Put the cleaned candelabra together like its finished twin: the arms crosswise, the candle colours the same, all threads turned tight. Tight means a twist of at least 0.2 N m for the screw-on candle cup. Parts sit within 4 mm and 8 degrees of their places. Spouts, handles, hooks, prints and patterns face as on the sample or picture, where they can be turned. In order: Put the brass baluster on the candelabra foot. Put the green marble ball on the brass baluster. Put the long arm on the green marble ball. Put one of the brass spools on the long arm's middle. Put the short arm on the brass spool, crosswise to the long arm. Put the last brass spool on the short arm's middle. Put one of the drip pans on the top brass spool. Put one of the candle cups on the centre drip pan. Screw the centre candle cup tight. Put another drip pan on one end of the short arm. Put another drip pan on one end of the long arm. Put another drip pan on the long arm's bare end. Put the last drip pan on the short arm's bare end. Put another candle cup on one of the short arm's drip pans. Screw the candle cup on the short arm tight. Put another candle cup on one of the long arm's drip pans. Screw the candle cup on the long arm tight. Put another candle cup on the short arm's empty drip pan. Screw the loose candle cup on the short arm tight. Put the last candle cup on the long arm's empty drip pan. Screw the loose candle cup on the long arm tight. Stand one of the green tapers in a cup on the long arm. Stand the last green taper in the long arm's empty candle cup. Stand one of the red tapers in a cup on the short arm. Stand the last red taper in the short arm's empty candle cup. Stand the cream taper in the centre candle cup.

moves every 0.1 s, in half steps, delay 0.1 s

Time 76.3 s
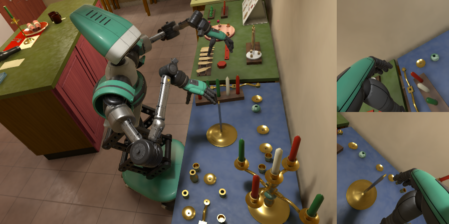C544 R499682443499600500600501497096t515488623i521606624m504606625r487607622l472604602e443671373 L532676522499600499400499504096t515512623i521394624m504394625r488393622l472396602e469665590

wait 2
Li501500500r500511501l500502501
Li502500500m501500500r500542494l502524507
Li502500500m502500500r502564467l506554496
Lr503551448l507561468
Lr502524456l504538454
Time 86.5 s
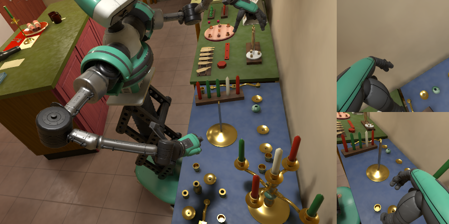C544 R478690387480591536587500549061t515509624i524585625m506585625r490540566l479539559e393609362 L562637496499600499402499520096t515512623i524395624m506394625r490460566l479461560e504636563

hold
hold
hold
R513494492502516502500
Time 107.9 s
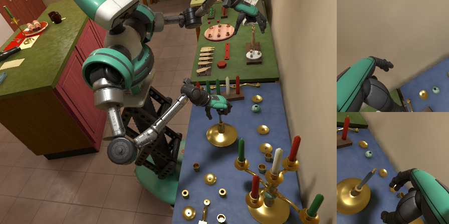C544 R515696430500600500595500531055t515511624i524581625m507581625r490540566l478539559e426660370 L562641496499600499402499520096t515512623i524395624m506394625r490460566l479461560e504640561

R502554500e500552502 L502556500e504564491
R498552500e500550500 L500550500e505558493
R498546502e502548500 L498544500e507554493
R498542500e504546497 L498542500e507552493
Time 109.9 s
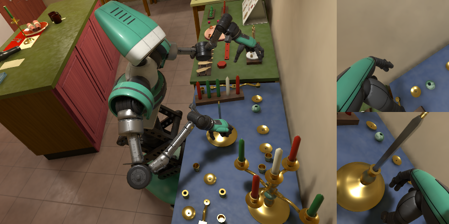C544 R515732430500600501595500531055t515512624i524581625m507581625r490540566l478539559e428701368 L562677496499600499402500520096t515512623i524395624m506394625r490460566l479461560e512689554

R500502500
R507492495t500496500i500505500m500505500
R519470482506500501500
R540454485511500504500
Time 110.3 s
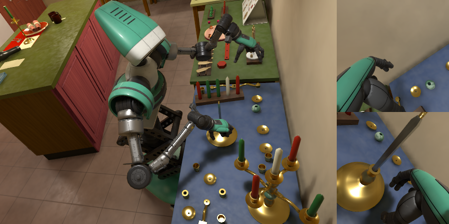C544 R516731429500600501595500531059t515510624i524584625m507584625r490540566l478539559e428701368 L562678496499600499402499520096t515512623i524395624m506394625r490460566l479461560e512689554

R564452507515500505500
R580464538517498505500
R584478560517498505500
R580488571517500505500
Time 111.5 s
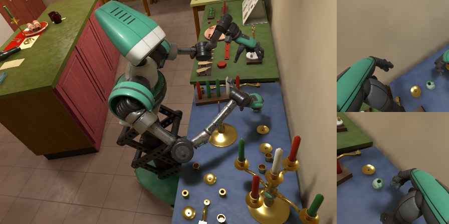C544 R558724465487593534595501532063t515508624i524586625m507586625r490540566l478539559e471708398 L562678496499600499402499520096t515512623i524395624m506394625r490460566l479461560e512689554

R567544575519502503500
R558556563517502503500
R543568545515502503500
R525564526513502502500
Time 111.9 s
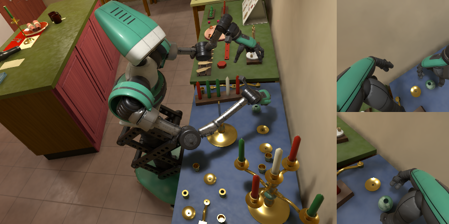C544 R570733480484588544594501533063t515508624i524586625m507586625r490540566l478539559e479707413 L562678496499600499402499520096t515512623i524395624m506394625r490460566l479461560e512689554

R510540508
hold
hold
hold
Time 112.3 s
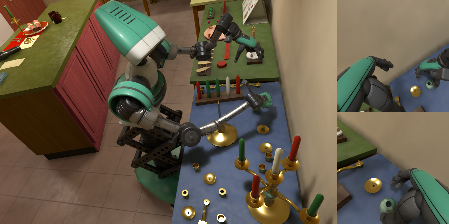C544 R572739482484586548595500533063t515508624i524586625m507586625r490540566l478539559e480707418 L562678496499600499402499520096t515512623i524395624m506394625r490460566l479461560e512689554

hold
hold
R498524502t500506500i500495500m500495500
R496548503500500502500
R494558503i500495500m500495500
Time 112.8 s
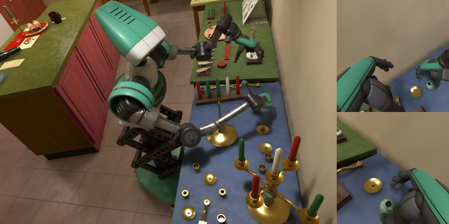C544 R572740482484586548595500532061t515509624i524585625m507585625r490540566l478539559e480708418 L562678496499600499402499520096t515512623i524395624m506394625r490460566l479461560e512689554

R498548502t500504500i500495500m500495500
R500530502t500504500i500495500m500495500
R500512500t500504500i500495500m500495500
Rt500504500i500495500m500495500
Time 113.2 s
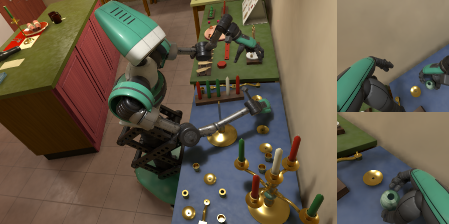C544 R572750483483586548595501533048t515515624i524578625m507578625r490540566l478539559e479710420 L562678496499600499402499520096t515512623i524395624m506394625r490460566l479461560e512689554

Rt500504500i500495500m500495500
Rt500504500i500495500m500495500
Ri500499500m500498500
Rt500512498i499496499m500496498r500500498l501500498
Rt501520496i499493498m499493497r500500497
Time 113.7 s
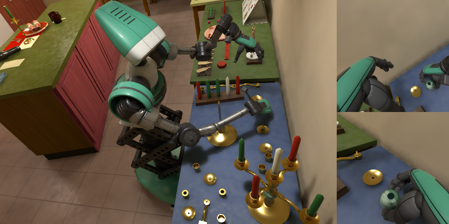C544 R572750483483586548595501532041t515517625i524573626m507573626r490540566l478539559e479710420 L562678496499600499402499520096t515512623i524395624m506394625r490460566l479461560e512689554

Rt501521495i499491498m499491497l501501497
R500490500t501521495i499489498m499489497r500500497
R500474500m500489497r500500497l501500498
R495450497500502500500l500500498
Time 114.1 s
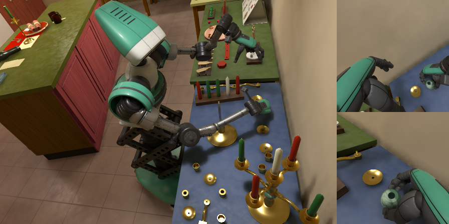C544 R572750483483586548595501532039t515520624i524573625m506574625r490540563l479540556e478710420 L562678496499600499402499520096t515512623i524395624m506394625r490460566l479461560e512689554

R486430492r500500497l500500498
R473414485500504500500
R463406476500506500500r500501497l500501498e489492441
R452406470500506502500e489486427
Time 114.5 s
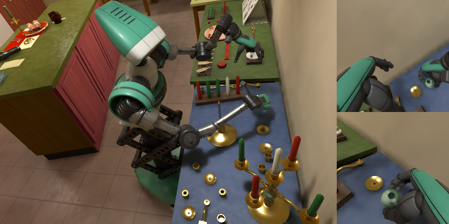C544 R569738481484586548595500531039t515519624i524573625m506574625r490540560l479540554e478710415 L562678496499600499402499520096t515512623i524395624m506394625r490460566l479461560e512689554

R445408465500504502500e485486430
R438414462500504502500r500501498l500501498e479492441
R436416461500504500500
R432420460500504500500
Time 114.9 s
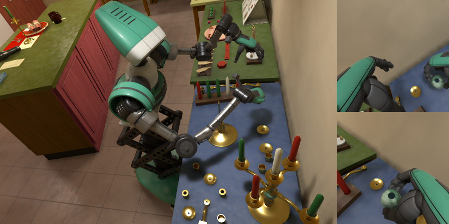C544 R559720475486586549597501526039t515519624i524573625m506573625r490541557l478541552e474708402 L562678496499600499402499520096t515512623i524395624m506394625r490460566l479461560e512690554

R431422458500504502500r499501499
R431424456500504502500
R429426456500504502500
R427428456500504502500
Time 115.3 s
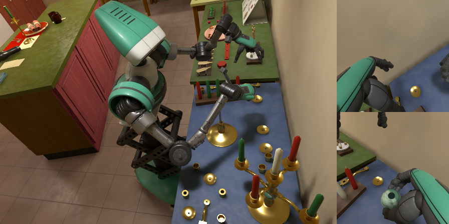C544 R546704466488586550597500522039t515519624i524573625m506573625r490542556l478542551e469706392 L562678496499600499402499520096t515512623i524395624m506394625r490460566l479461560e512689554

R427428456500504502500
R427428454498504502500
R426430452498504502500
R429440454500504500500
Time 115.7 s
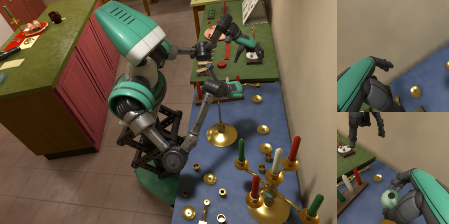C544 R532690458490586550598501519039t515519624i524573625m506573625r490542556l478542551e464703384 L562678496499600499402499520096t515512623i524395624m506394625r490460566l479461560e512690554

R434458459500504500500
R452476470
R475488484
hold
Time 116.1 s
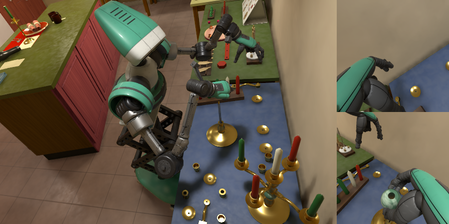C544 R519681449492586550599500515039t515519624i524573625m506573625r490542556l478542551e458700377 L562678496499600499402499520096t515512623i524395624m506394625r490460566l479461560e512690554

R500500500500500502500
hold
R500498500
R500500500
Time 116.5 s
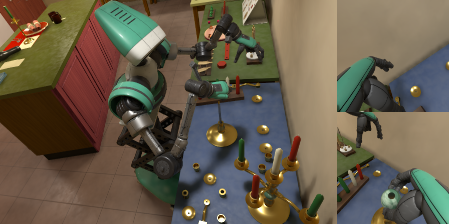C544 R518681449491586550599501515039t515519624i524573625m506573625r490542556l478542551e457700377 L562678496499600499402499520096t515512623i524395624m506394625r490460566l479461560e512689554

R504512499
R508526497502500502500
R506532497
R502530498
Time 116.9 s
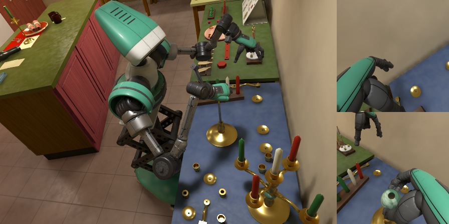C544 R519684449491585551599502515039t515519624i524573625m506573625r490542556l478542551e456701377 L562678496499600499402499520096t515512623i524395624m506394625r490460566l479461560e512689554

R500538500
R500552500
R500572500
R500586500
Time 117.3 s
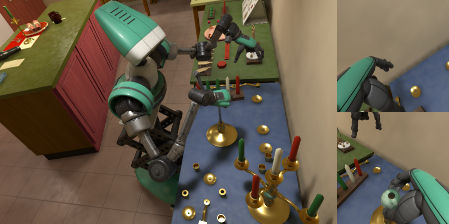C544 R519693448491585551599502515039t515519624i524573625m506573625r490542556l478542551e450705377 L562678496499600499402499520096t515512623i524395624m506394625r490460566l479461560e512689554

R500594500
R500594500
R500590500t503521495r500501500
R500582500
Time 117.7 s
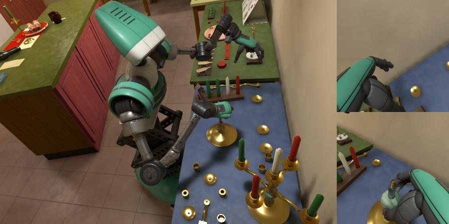C544 R519712448491585551599502515039t515519624i524572625m506573625r490542556l478542551e439710377 L562678496499600499402499520096t515512623i524395624m506394625r490460566l479461560e512689554

R500564500
R500544500
R500522500
R500508500
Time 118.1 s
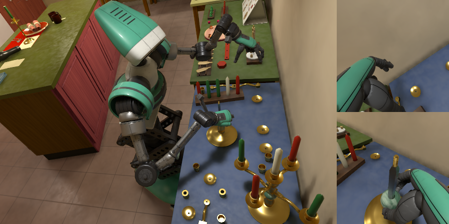C544 R519724448491585551599502515038t516519624i524572625m506573625r490543556l478542551e432713378 L562678496499600499402499520096t515512623i524395624m506394625r490460566l479461560e512689554

hold
hold
Rt501521496i498490498m500491498
Rt500516497i499493498m500493498 L499498504500502500500t500497501i500506501m500503500
Rt500505499i500497499m500497499 L493496520498514500500t500492501i500512501m500508500e491498530
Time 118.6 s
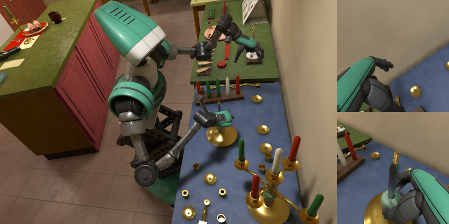C544 R519724448491585551599502515039t516519624i524572625m506573625r490543556l478542551e431713378 L562678496499600499402499520096t515512623i524395624m506394625r490460566l479461560e512689554

Rt500499500i501500500m500501500 L484498537494526501500t500488501i500514501m500512500e481498560
Ri500501500 L479510553491534504500t500488500i500512500m500512500e467502587
R500494500t500499500i500502500m500502500 L476526557489536504500t500489500i500511500m500512500e453504600
R500482498t501499500i500503500m500503500 L476536557489538506500t500488500i500511500m500512500e443506598
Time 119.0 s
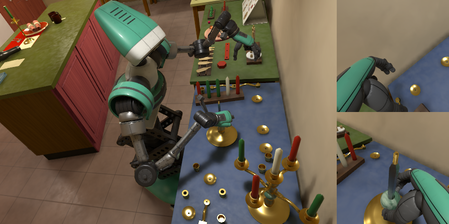C544 R519724448491585551599501515042t516517624i524573625m506574625r490543556l478542551e431713378 L560678502498600496406499534078t515500624i524410626m506405625r490460566l479461560e509689564

R500470490498500500500t500495500i500506500m500506500r500499501l500499501 L476540555489538506500t500486500i500512500m500512500e439512580
R499466464490500500500t500492500i500509500m500508500r500500503 L476542555489538508500t500488500i500512500m500512500e442522559
R498468433483500497500t499494500r500498506l501498505 L477544553491536508500t500489500i500512500m500512500
R492466412477498494500m500504500r500499503l501499504 L479544553491536508500t500490500i500506500m500511500
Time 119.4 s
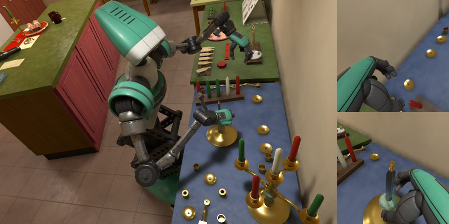C544 R519720445491587549599502515052t516512624i524580625m506580625r490542557l478541551e433711376 L555686513492599490418500558048t515485624i524424626m506420625r490460566l479461560e497692581

R484464403475498494500r500497504 L481546550491538508500t500492500i500504500m500505500
R476460401473500495500r500498504l500500502 L480550548494538509500t500497500m500504500
R472460401473500497500 L482552546494538509500t500501500m500501500
R468462404471498497500l500500502e452450470 L482554544494536509500t500494499i499504499m500505499r500500499l500500499
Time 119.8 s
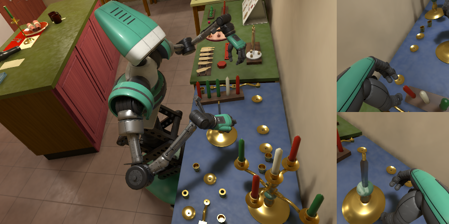C544 R517713426495594534599500515059t515509624i524584625m506584625r490540563l478540556e427701367 L551695523484598487436500577030t515476624i524431626m506430625r490460566l479461560e488696587

R466464404471498497500r500501502 L485556541494536509500t500498500i500500499m500501500r500500499l501500500
R464466405473500495500l500500502 L486560537496538511500i500499500r500499500
R464470405473500495500 L488562533496538511500r500500501
R466488413475500496500 L487564529498538511500
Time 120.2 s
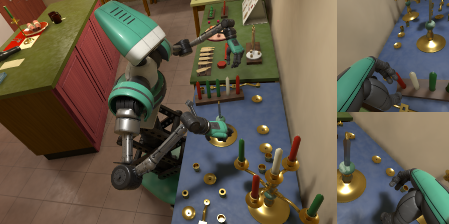C544 R510706406497599515599500515059t515509624i524584625m506584625r490540566l478540558e417693364 L547706531475596488457500590026t515474624i524433625m506433625r490460566l479461560e484699589

R473502428479500498500l501500501 L491564526498536511500e507500495
R484508456488500500500 L492566522498536511500e512492498
R494504481494500501500 L495568517498538511500e517488495
L494572513500538510500e525486491
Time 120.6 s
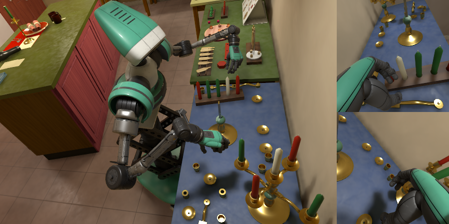C544 R505705391500600502599500515059t515509624i524584625m506584625r490540566l479539559e410697367 L545719537465593493482500598028t515474624i524431625m506432625r490460567l479461560e485699588

L498570511500536510500e530486484
L497570509502536512500e534492475
L501566504502534510500e537494471
L500544500501522506500e525496479
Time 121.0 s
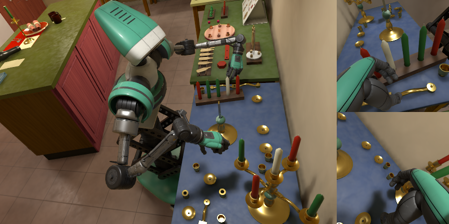C544 R505705390499600501599501515059t515509624i524584625m506584625r490540566l479540559e410696367 L544734539457590503508500600028t515474624i524431625m506432625r490460567l479461560e490697585

hold
L498500500500502500500
hold
hold
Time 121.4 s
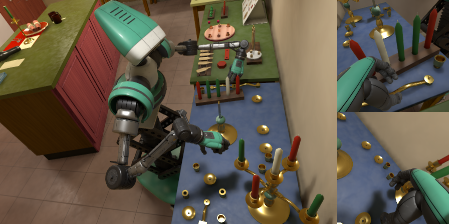C544 R505705390499600501599501515059t515509624i524584625m506584625r490540566l479540559e410696367 L543739540455589508518500598028t515474624i524431625m506432625r490460567l479461560e493696582

R500500500 L500522498
L498546498500498500500
L498554498
L500544500
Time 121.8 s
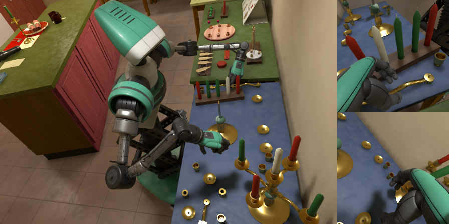C544 R504705390499600501599501515059t515509624i524584625m506584625r490540566l479540559e410696367 L543744539455589508518500598028t515474624i524431625m506432625r490460567l479461560e493698581

L501526506
L501510508
L502500512
L503498514
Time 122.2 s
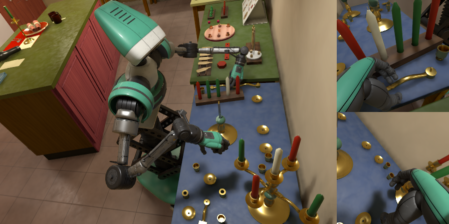C544 R504705390499600501599501515059t515509624i524584625m506584625r490540566l479540559e410696367 L543750540455589507517501599028t515474624i524431625m506432625r490460567l479461560e493699580

L501500516
L501500516
Li500501500m501502499
hold
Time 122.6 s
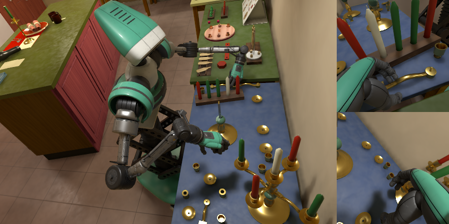C544 R504705390499600501599501515059t515509624i524584625m506584625r490540566l479540559e410696367 L544750543455589507517501599029t515474624i524431626m506430626r490460567l479461560e493699580

hold
hold
L501500494500506500500t500503500i500497500m500499500
L506500487500510500500t500507500i500493500m500494500
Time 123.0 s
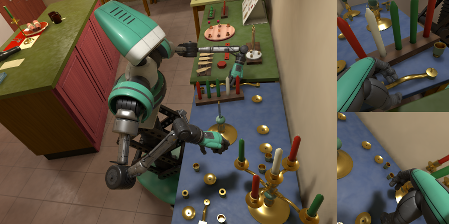C544 R504705390499600501599501515059t515509624i524584625m506584625r490540566l479540559e410696367 L544750543455589507517501599028t515474624i524432626m507431625r490460567l479461560e493699580

L518502485t500507500m499493500
R500500500 L530504486500504500500
L543504488
L547504489
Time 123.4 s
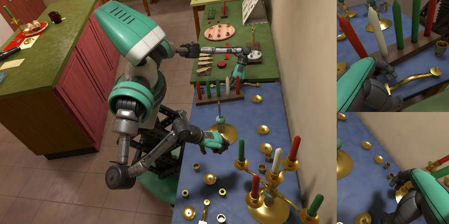C544 R504705390499600501599501515059t515509624i524584625m506584625r490540566l479540559e410696367 L547750541455589509522501598041t515481624i524425626m506425625r490460567l479461560e497699576

L533502492
hold
hold
hold
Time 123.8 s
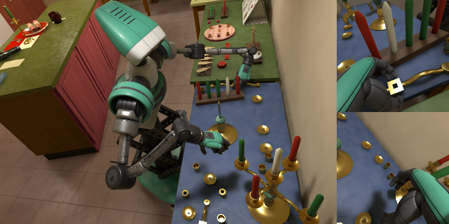C544 R505705390499600501599501515059t515509624i524584625m506584625r490540566l479540559e410696367 L553751539455589509522501598042t515482624i524425626m506424625r490460567l479461560e503696568

hold
L500502500t500496500i500503500m500502500
Lt500494500i500505500m500505500
Lt500494500i500506500
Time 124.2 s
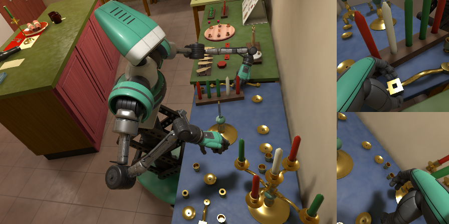C544 R504705390499600501599501515059t515509624i524584625m506584625r490540566l479540559e410696367 L553751539456589510522501598041t515481624i524426626m506425625r490460567l479461560e503697568

Lt500495500i500506500m500505500
Lt500496500i500506500m500505500
Lt500496500i500501500m500505500
Lt500501500m500502500
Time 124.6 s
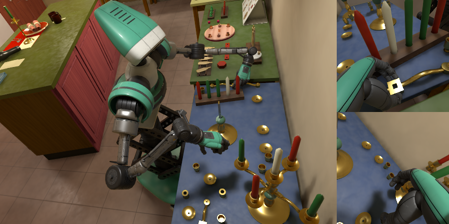C544 R504705390499600501599501515059t515509624i524584625m506584625r490540566l479540559e410696367 L553751539456589509522501598029t515475625i524431626m506430625r490460567l479461560e503697568

Lt500492498i499506499m500503499r500500499l500500499
L500502500t501483495i499511497m500506497r500500497l500500498
Lt502476492i498513496m500510496l500500497
Lt502477493r500500497l501500497
L500488500500498500500i498513497r500500497
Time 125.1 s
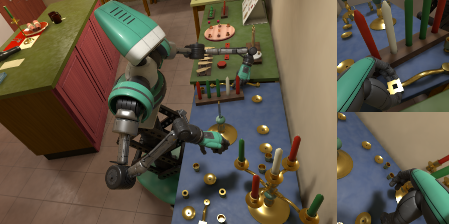C544 R504705390499600501599501515059t515509624i524584625m506584625r490540566l479540559e410696367 L553752539456589509522501598026t515473624i524433625m506432625r490460564l479461558e503697568

L500468500500494500500r500500497l501499497
L500440500500484500500r500500497
L498412498500474500500
L497388494500466500500t505477493m499510496r500499497l500500498e472482558
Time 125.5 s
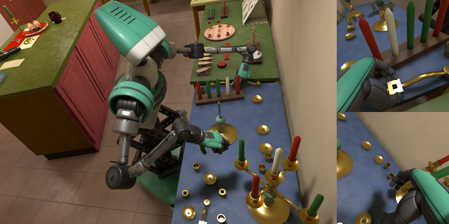C544 R505705390499600501599501515059t515509624i524584625m506584625r490540566l479540559e410696367 L553747539455589508517500598025t513473624i524433626m506432625r490460561l479460555e502696571

L494376491500462500500e470478558
L493376483500460500500e469476552
L489378475498458500500r499499498l500499499
L486382468498458500500
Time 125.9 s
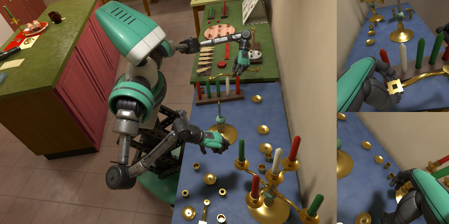C544 R505705390499600501599501515059t515509624i524584625m506584625r490540566l479540559e410697367 L553724537455589497492500600025t514473624i524433626m506432625r491459558l479460553e496693582

L482386459500458500500
L478390447500458502500r500499499l500499499
L474398436498458502500
L470410424498458500500
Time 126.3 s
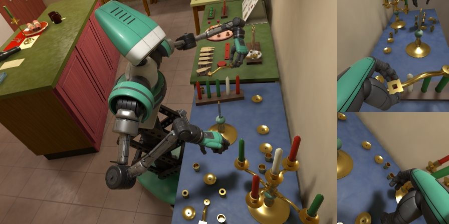C544 R504705390499600501599501515059t515509624i524584625m506584625r490540566l479540559e410697367 L549701529458589484464499593025t514473624i524433626m506432625r490459557l478459552e491688589

L467422417498458500500
L463436407498458500500
L461448399498458500500
L458462394500458500500
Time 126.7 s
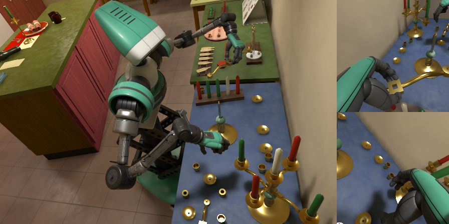C544 R504705390499600501599501515059t515509624i524584625m506584625r490540566l479540559e410697367 L543686512464589473439500579025t514473624i524433626m506432625r490458556l478459551e491685591

L458472390500458500500
L457480388498458500500
L457486388498458500500
L457488388498458500500
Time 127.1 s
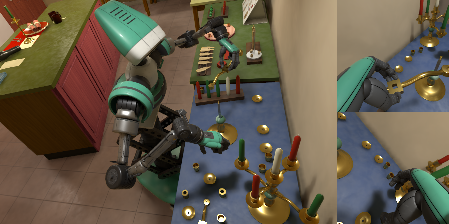C544 R504705390499600501599501515059t515509624i524584625m506584625r490540566l479540559e410697367 L535680490473589464419499559025t514473624i524433626m506432625r490458556l478459551e497685586

L457490388498458500500
L457490386498458500500
L457494386498458500500t505477493m500510497r500499499
L458500394500460500500e550474375
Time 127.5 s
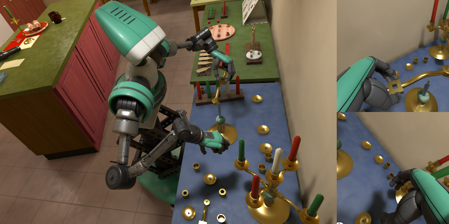C544 R505705390499600501599501515059t515509624i524584625m506584625r490540566l479540559e410696366 L526679467484589458406499534025t514473624i524433626m506432625r490458556l478459551e509684568

L463512407500464500500e534476384
L472512434500472498500e519486415
L486508468e508496456
L497498494498496500500e502498489
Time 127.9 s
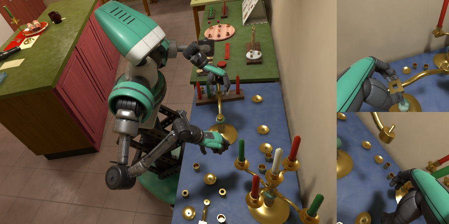C544 R504705390499600501599501515059t515509624i524584625m506584625r490540566l479540559e410696367 L519681448495590456401500510025t516473624i524433626m506433625r490457556l478459551e517680545

hold
hold
hold
hold
